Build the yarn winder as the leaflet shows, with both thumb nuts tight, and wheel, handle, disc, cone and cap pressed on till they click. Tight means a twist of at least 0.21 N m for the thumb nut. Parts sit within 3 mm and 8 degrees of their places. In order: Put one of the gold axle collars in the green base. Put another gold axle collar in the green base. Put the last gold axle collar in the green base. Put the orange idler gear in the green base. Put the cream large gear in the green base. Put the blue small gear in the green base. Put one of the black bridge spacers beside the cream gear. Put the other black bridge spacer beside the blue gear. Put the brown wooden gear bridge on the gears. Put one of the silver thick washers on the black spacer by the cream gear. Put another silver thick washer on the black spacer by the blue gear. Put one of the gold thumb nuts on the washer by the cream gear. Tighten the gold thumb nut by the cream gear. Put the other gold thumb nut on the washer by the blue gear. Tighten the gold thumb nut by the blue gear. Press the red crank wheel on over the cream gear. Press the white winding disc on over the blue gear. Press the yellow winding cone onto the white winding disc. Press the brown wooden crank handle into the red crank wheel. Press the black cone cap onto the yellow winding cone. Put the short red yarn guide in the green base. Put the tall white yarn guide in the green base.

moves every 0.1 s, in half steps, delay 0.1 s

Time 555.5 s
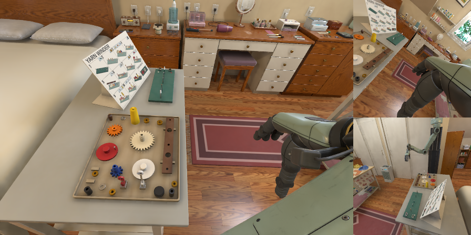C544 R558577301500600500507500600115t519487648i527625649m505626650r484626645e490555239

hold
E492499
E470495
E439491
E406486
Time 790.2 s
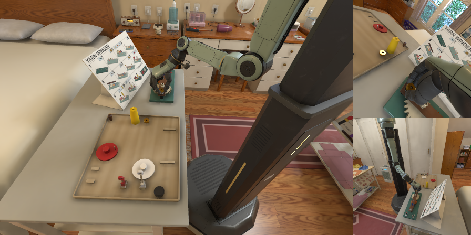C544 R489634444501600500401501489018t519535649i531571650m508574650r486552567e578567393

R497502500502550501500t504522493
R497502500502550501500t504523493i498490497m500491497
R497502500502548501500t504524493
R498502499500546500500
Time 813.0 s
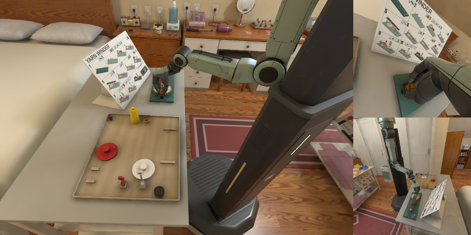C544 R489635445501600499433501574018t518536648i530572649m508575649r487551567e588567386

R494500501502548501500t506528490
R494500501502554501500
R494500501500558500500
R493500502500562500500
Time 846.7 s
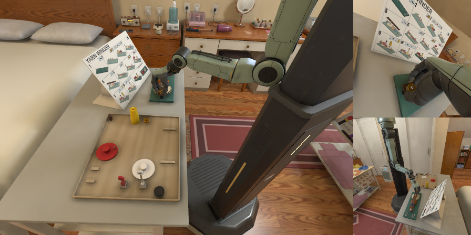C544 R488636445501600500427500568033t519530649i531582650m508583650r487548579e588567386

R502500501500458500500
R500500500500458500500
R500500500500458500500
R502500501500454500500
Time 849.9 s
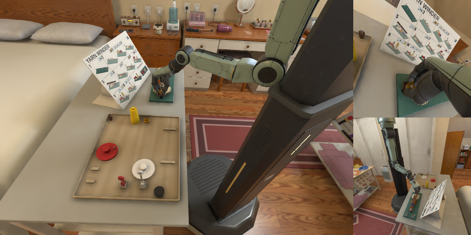C544 R489636445500600500418500557017t524538648i531574649m508574648r486551567e588567386

R494498501500538500500
R494498501502546501500
R495498503502548501500
R499498504501550498500t499521492m499488495
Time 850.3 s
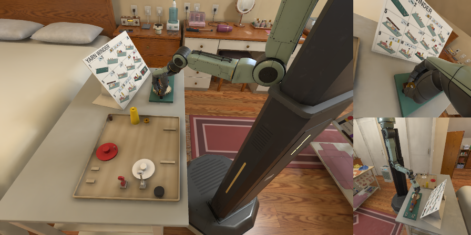C544 R488636444500600499433501574012t530543647i530573648m508575648r486551567e588567387

R501498506501554498500t496522492i498489496m499485494
R505498507503556500500t489514495i499492498m500488496
R507498504503544500500
R510500498501522498500i500491497m500490496
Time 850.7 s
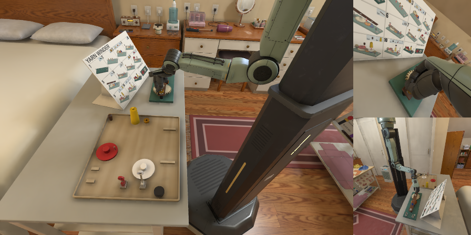C544 R487635445499600500466500594000t534557642i529569647m507572648r486551567e582567390

Rt490508497i500492497m500490496
Rt489505499i500493498m500491497
Rt489501500i499495499m500493498
Rt490499501i499497499m500495498r500500501
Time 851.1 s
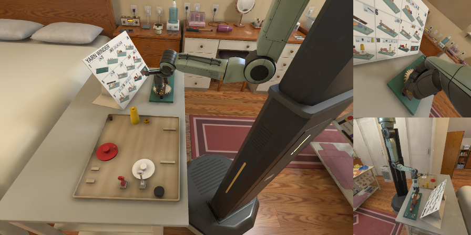C544 R487635445500600500475500597000t533557643i530569648m508572649r486551567e580567391

R510502498t490488503i500504500m500501499r501498505
Rt488476505i501511501m500508500r501498509
Rt488472506i501513502m500511501r500500508
Rt486470505i501510501m500510501r500499507
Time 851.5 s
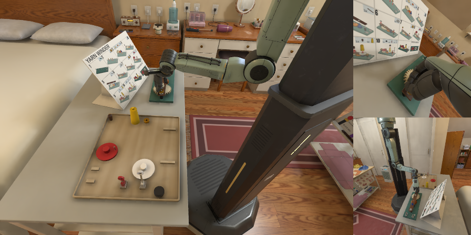C544 R486635445499600500475500597007t532551644i530576649m508577649r487549574e580567391

Rt484471504r500499504
Rt487483500m500501500
Rt498499500
R497490500t502507500r500500501
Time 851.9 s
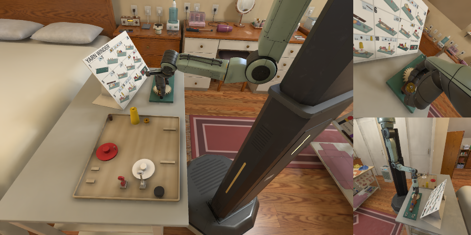C544 R488635445500600500475500597045t515520648i531583650m508584650r487548579e581567390

R497472500t504509500
R500460500500496500500t503505500
R503454500500488500500
R502458501500478500500
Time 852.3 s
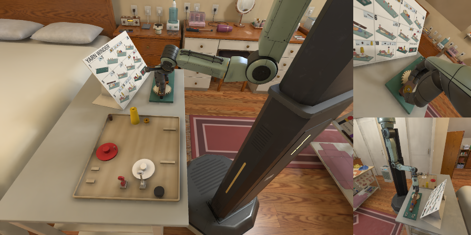C544 R488629445500600500473500596037t519528649i531584650m508584650r487549580e582567390

R502472501500472500500
R500484500500468500500
R500490500500466500500
R503494500500464500500
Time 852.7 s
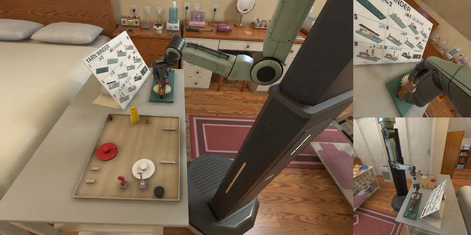C544 R488623445500600500452500588036t520528649i531584650m508584650r487549580e586567388

R503498500500464500500
R502502501500464500500
R502506501499464502500
R502506501499464502500
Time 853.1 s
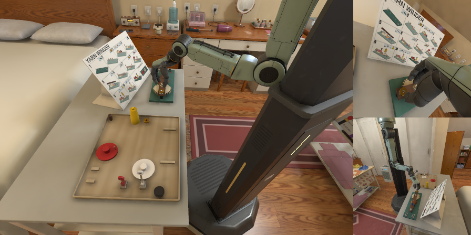C544 R488623445500600500429500571036t520528649i531584650m508584650r487549580e588567386

R501508498500464500500
R501510498500464500500
R502512501500466500500
R502510501500468500500
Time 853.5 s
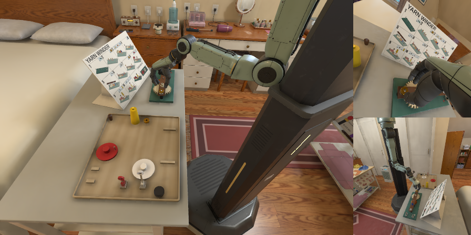C544 R489625445500600500412500548036t520528649i531584650m508584650r487549580e588567385

R500510500500472500500
R500508500499478502500
R502506501499484502500
R502502501500490500500
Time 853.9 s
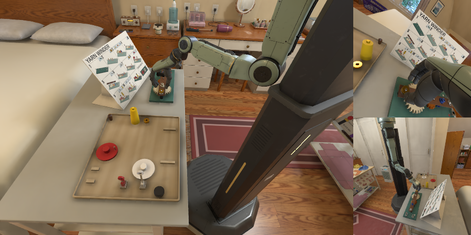C544 R489627445500600500405500530036t520528649i531584650m508584650r487549580e586567386

R500502500
hold
hold
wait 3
R503500500
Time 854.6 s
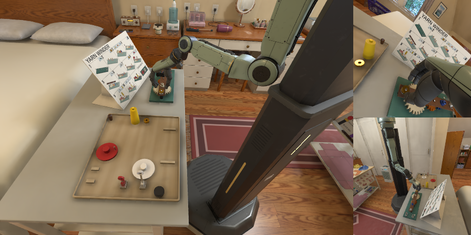C544 R489627445500600500404500527036t520528649i531584650m508584650r487549580e585567386

R504500498
R501500498
hold
hold
R500510500t500501500i500499500m500499500
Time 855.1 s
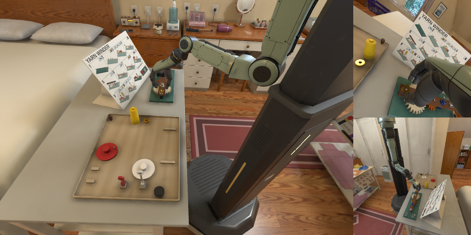C544 R489627445500600500404500527036t520528649i531584650m508584650r487549580e585567386

R501518498t500502500
R501524498t501510498i499495499m500495499r500500498
R500528500t500502500i500499500m500499500r500500499
R500524500t500507499i500497500m500497500r500500499
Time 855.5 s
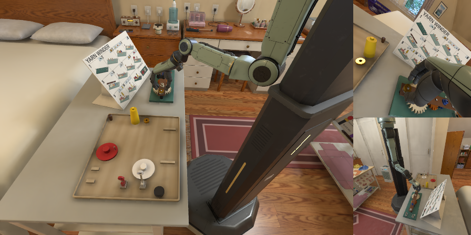C544 R489631445500600500404500527032t520531648i531582650m508582649r487549580e585567386

R500516500t499496501i500501501m500501501r500500501
R500508500
hold
hold
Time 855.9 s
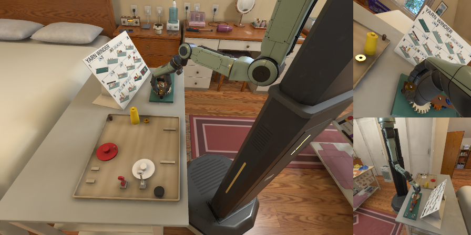C544 R489635445500600500404500527030t519532648i530581650m508581650r487549579e585567386

Rt500502500i500498500m500498500
R500500500500502500500t500505500i500494500m500495500
R500500500500518500500m500495500
R501500498500536500500t500504500i500494500m500494500
R501500498500542500500t500499500i500499500m500499500
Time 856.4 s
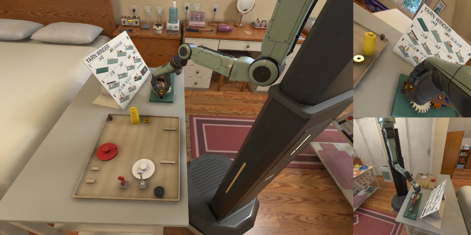C544 R489635445500600500406500533024t519534649i530577650m508578650r487549580e586567386

R501500498500544500500t501510497i499494498m499494497r500500499
R501502498501544498500t502522493i498489496m499489495r500500496
R501500498501542498500t503530489i498484494m499484493
R500500500500542500500t504527490r500500496
